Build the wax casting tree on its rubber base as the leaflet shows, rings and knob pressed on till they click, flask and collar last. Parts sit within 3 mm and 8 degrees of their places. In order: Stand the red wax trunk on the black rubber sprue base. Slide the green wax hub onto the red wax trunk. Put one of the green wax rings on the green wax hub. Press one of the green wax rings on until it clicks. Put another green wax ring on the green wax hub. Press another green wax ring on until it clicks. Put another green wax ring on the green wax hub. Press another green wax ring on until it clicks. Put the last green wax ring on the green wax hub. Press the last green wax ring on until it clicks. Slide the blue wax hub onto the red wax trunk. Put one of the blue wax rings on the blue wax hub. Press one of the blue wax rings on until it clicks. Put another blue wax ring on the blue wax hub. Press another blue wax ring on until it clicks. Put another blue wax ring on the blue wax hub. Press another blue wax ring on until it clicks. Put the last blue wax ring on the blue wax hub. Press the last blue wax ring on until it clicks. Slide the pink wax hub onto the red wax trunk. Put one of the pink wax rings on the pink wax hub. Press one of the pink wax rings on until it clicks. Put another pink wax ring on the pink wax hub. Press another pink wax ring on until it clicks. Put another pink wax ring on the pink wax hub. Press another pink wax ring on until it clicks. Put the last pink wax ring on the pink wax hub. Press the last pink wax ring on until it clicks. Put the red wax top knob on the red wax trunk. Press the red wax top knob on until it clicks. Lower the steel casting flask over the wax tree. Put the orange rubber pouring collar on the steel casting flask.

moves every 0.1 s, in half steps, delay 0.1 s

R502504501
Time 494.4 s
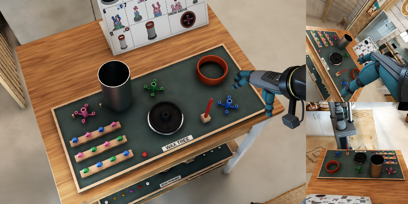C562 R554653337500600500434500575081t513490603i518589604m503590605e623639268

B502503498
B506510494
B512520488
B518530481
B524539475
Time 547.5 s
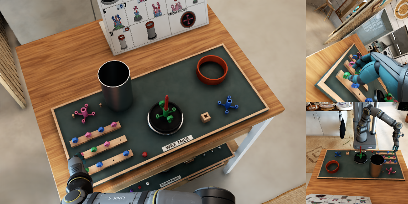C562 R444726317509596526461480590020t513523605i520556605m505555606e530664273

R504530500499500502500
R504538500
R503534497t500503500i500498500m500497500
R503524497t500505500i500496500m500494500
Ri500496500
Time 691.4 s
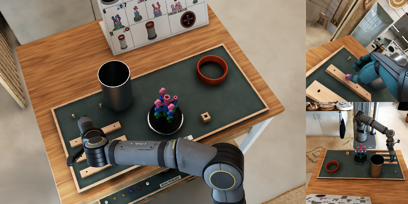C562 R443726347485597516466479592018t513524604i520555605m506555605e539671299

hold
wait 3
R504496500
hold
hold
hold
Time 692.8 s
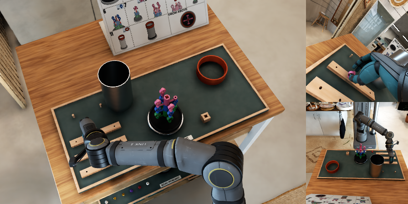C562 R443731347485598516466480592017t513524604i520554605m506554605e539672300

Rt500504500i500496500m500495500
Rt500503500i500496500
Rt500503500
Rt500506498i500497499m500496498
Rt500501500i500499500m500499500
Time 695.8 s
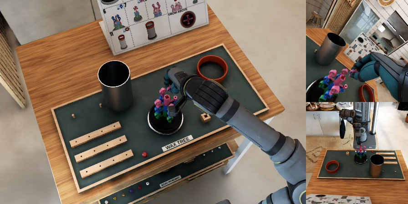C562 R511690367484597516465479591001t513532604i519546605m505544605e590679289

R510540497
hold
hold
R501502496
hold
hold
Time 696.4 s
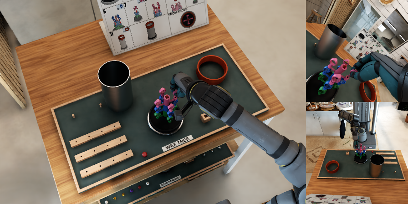C562 R514697368484598516465480591001t513532604i519546605m505544605e593682288

hold
hold
hold
R500504496
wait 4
R502502494502494501500
R501504496503486499500
R503506497503478497500
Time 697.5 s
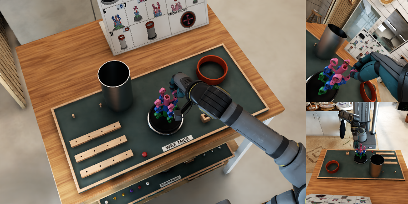C562 R513698367484598516464480591001t513532604i519546605m505544605e593682288

R503508497504474495500
R503510497503478497500
R501512496503486497500
R501514496
R501514496
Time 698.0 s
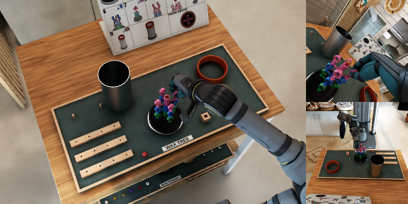C562 R514699367484597516451478584001t513532604i519546605m505544605e596686290

hold
hold
R501504496
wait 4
R503502497
R503500497
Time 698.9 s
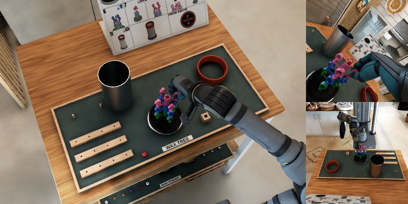C562 R513701367485597516450478584000t513532604i519546605m505544605e596686290

Rt500499500i500501500m500501500
R501498496t500498500i500502500m500502500
Rt500497500i500503500m500503500
R501496496t500496500i500504500m500505500
R501484496t500491500i500509500m500511500
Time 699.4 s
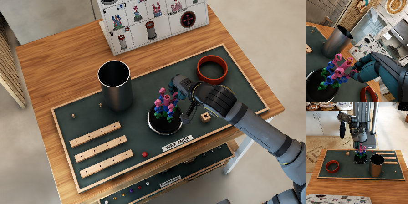C562 R514700367485597516450478584005t513530604i519549605m505546605e596686290

R501470496t500493500e477494527
R499468502496504500500
R497474507489512500500
R497484514485520499500
R496492516484524498500i501500500
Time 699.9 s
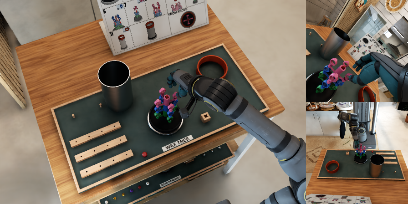C562 R513695368486598513453481586021t513523604i519557605m505557605e594685291

R497498514485520499500
R498502510489516500500
hold
hold
Rt500499500
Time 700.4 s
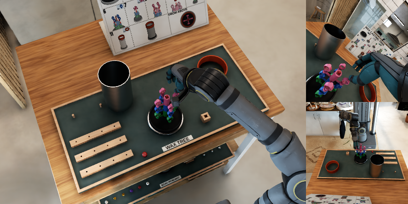C562 R512694371488599506464489593022t513523604i520557605m505557605e587680293

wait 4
R502506494
R500512494498500499500
R500516494
R500516494
R502518494t500500501
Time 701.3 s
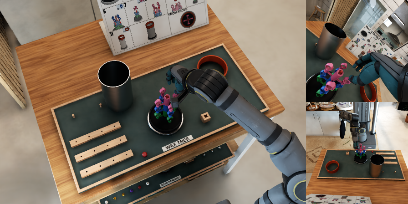C562 R512695371488599506464490593021t512523604i520557605m505557605e587680293

R502520494
R501520496t501497502
R501516498t502494502
R501508498t502491502
R500496500t502490502
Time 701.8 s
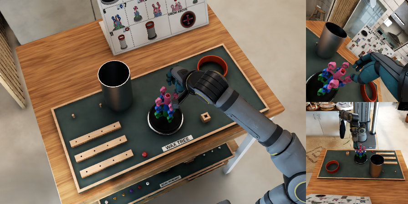C562 R512696371488599506464490593016t512528603i520557605m505557605e587680293

R500484500t502489502e480498524
R501476498t502491502e477498526
R501478496t501497501
Rt500503500
Rt499505499
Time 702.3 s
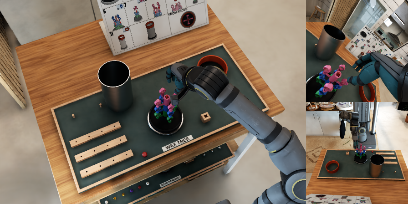C562 R512693371488599506464490593027t514517606i520557605m505557605e586679294

hold
hold
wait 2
R501492492500498500500
R498482482500492500500
R489482462501482498500
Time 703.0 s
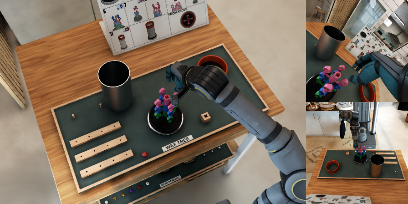C562 R512692371488599506464490593022t513522605i520557605m505557605e586679294

R479492443501472496500
R469508426501462496500
R463518417500458496500e506522524
R461528417500456496500e506524530
R459534418500454496500e502526533
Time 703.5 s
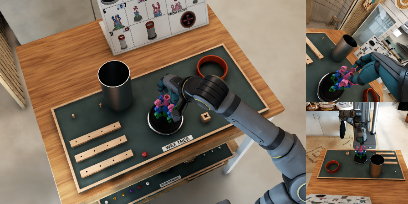C562 R506691358490599504443491582022t513522605i520557605m505557605e588681293

R459542424500454494500e499524536
R457548428500454496500e494524538
R459556435498456495500e490526541
R459564439498456495500e489530545
R463572447500454494500
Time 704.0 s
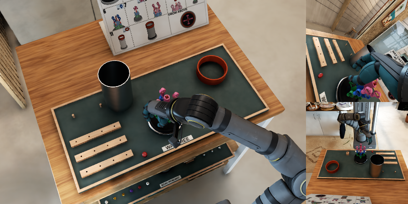C562 R497701343493600502419494559022t513522605i520557605m505557605e591686298

R467578453500454494500
R473584459500454496500
R478586464500456496500e488546549
R484586468500456496500e487544544
R489584474500460496500e487530534
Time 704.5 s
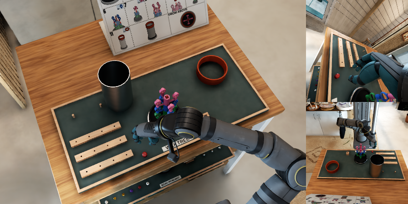C562 R490718334497600500404497529022t513522605i520557605m505557605e591694305

R495572481500468496500e487516523
R498556489501478498500e488504515
R502534494500488500500e489500511
hold
R503506497500498500500
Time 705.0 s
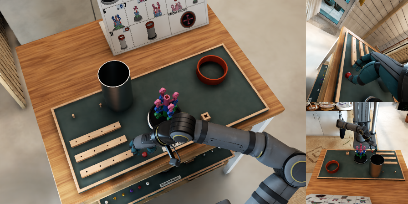C562 R489730332500600500401500510022t513522605i520557605m505557605e591698307

hold
R501500496
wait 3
R503512499
R504522500
R504528500
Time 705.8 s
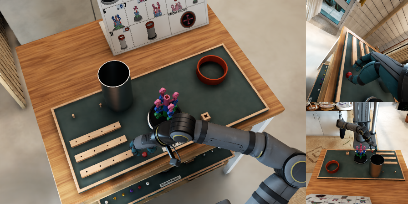C562 R489731332500600500400500510022t513522605i520557605m505557605e591697307

R503526497t500503500i500497500m500497500
R501518496t500505500i500495500m500495500
Ri500495500m500495500
R503504499t500503499i499498499m500499499
Rt501512496i499494498m500495498
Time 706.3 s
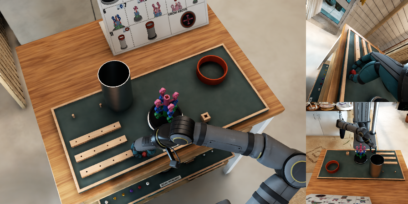C562 R489735332500600500400500510014t513526605i520553605m505553605e592698307

Rt500502500i500498500m500499500
Rt501509498i499495499m500495499
Rt502516494i498490497m500491496
Rt502520492i498489496m500490496
Rt501515494i499491497m500493497
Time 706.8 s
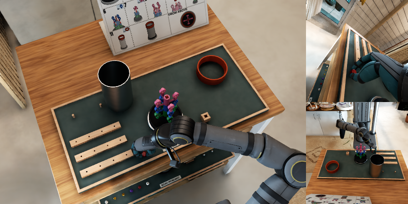C562 R490735332500600500400500510009t513529604i520551605m505551605e592698307

Rt501513495i499492497
R501502496t501510497i499494498m499494498
Rt501508497i498495498m499495498
Rt500507498i499496499m499496498
Rt500506498
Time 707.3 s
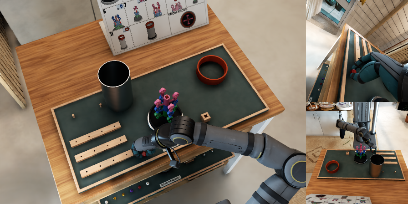C562 R489736332500600500400500510009t513529604i520550605m505550605e592698307

Rm500497499
R503498497
R503482497t501504499i499497499m500498499
R504462500m500498499
R513434511500504500500e482494512
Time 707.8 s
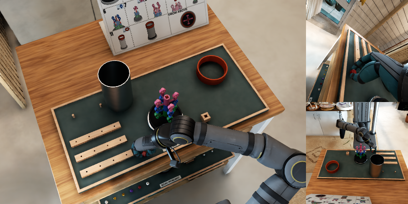C562 R490734332500600500400500510010t513528604i520550605m505550605e592698307

R523414524500508500500t500505499
R531398536500512500500
R538390540500516500500t500507498
R538386545500518500500i499496499m500497499e470470506
R541388550500518500500t501508498
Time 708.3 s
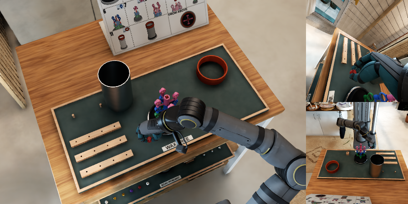C562 R495715339500600500401500517010t513528604i520550605m505550605e591694305

R541396561500518500500t501507498
R541408572500518500500
R540426584500518500500t500506498
R540448591500518500500t500505499i500497499m500498499
R534474578500514500500
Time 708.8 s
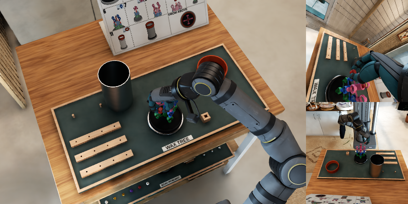C562 R503694354500600499405500530009t513528604i520550605m505550605e585687304

R527496558t500505499
R516506532t500504499e471510530
R508506514502502501500m500499500e477510526
Rt500503499i499498500
hold
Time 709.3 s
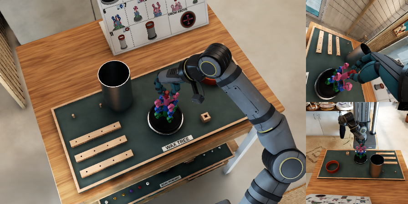C562 R507692364500600499406500535010t513528604i520550605m505551605e581687307

Rt501502499i499499499
hold
Rt500501500m500499500
Rt500505499i500497499m500498499
Rt501509497i500495499m500496498
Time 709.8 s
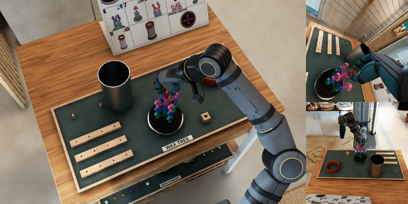C562 R507692364500600500406500535011t513527604i520551605m505551605e581687307

Rt501512496i499494499m500495498
Rt501511497
R502502494501500498500t500509498m500496499
R502504494502500494500t500507498i499495498
R503508493506500490500t500505499i500496499m500498499
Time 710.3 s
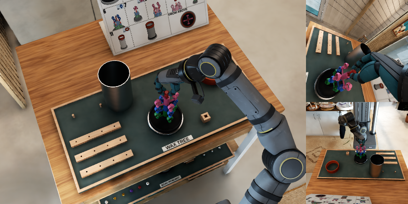C562 R507692364500600500406500535009t513529604i520550605m505550605e581687307

R503512493506500490500t500504499i500498499
R503514493505500491500t500503499m500499499
R502516494t500502499i499499499
R501514496m500499500
R501510496
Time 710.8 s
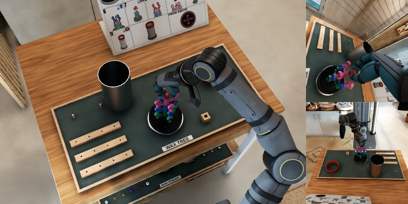C562 R507695363506600503406505535011t513527604i520550605m505550605e581685306

Rt501507498i500497499m500498499
Rt501510497i500495499m500496498
Rt501511497
Rt501511497i499494499m500495498
Rt501510497
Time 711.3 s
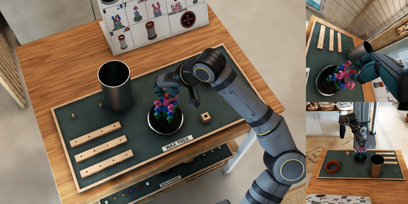C562 R507695364506600503406505535009t513529604i521550605m505550605e581686306

Rt501508498i499495499m500496499
Rt501506499i499496499m500497499
Rt500504499i499497499m500498499
Rt500503499i499498499m500499499
Rt500502499i499499499
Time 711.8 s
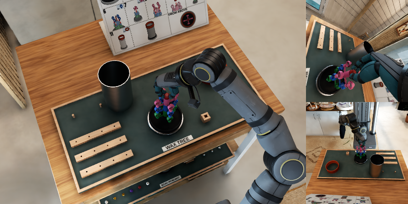C562 R507695363506600503406505535010t513528605i520550606m505550605e581686306

hold
Rm500499500
Rt500501500i500499500m500500501
Rt500501500i501500500m500499500
Rt500499500i500501500m500501500
Rt500498500i500502500m500502499
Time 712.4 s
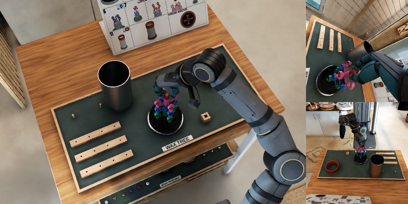C562 R507695364506600503406505535011t513526605i520550605m505550605e581686306

Rt500497500i500503500m500503500
Rt500498500i500502500
Ri500502500
Rm500501500
Ri500501500m500501500
Ri500501500
R503498497499500504500
R505492498496500511500m500501500
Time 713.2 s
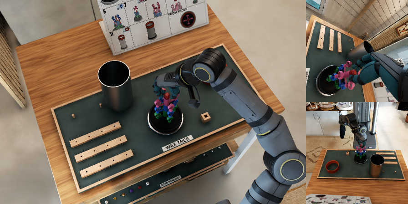C562 R507695364506600503406505535018t512524604i520554605m505554605e581686306

R505486498493500512500t500505500i500495500m500496500
R505484498
R503488497498500506500t500505500i500495500m500496500
Rt500505500i500495500m500495500
Rt500504499i499498500m500498500
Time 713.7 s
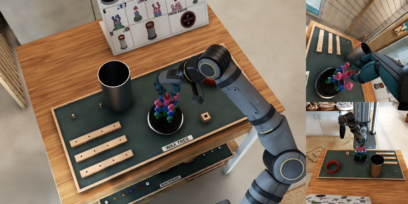C562 R507693364501600500406501535009t513528605i520550605m505551605e581686307

Rt501513495i499493497m500494497
R501506496t500502499i500498499m500499499
R501508496t501509497i499495498m500495498
R501512496t501508497i499496499
R504516495t502516493i498492497m499493497
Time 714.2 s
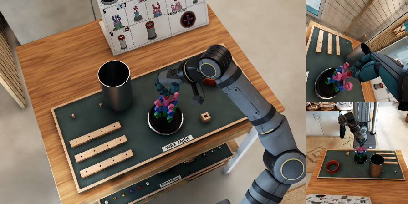C562 R507693364500600500406500535000t513536602i520545604m505546603e582687307

R504522495t502510496i499495498m499496498
R503528497t501504499i499497499m500499500
R503530499t501499500i500499500m500502501
hold
R504524500t501500500
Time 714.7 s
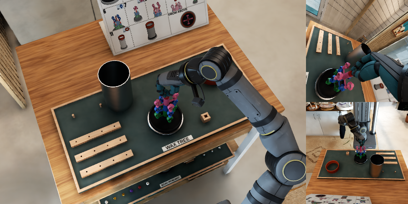C562 R507693363499600501406499535000t512537602i520545605m505543602e582687306

R504514500
R504504500
R503492499
R503488497
hold
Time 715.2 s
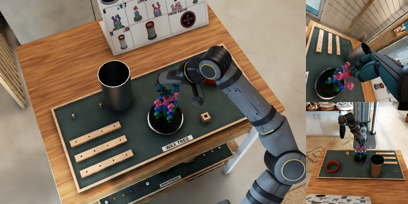C562 R507693364500600500406500535000t513537602i520546605m505544603e582687307

Rt500502500i499498499
Rt500495502i500502501m501502502
Rt500500501i500499499m500500501
Rt500496502i501502501m500501501
hold
R501502496
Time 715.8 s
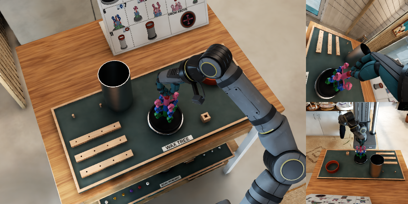C562 R507692364500600500406500535001t513533605i520547605m505546605e581686306

Rt500499500
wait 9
R502494494e481494516
R502480494e481480516
R501462496e481464516
R503446497e476450517
R503436497e474446518
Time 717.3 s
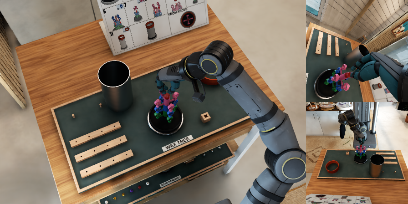C562 R507687364500600500406500535002t513532605i520547606m505546605e581683306

R502440494e476446517
R502444494e478448517
R502448494e481450516
R503450497e480450518
R503450497e480450518
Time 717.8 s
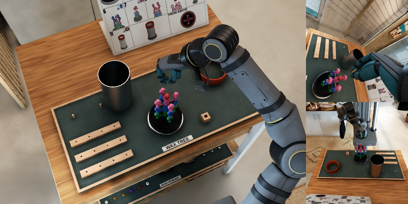C562 R507674364500600500406500535002t513532605i520547606m505546605e580671306

R503452497e480450518
R502460494e485454518
R502476494e486470518
hold
hold
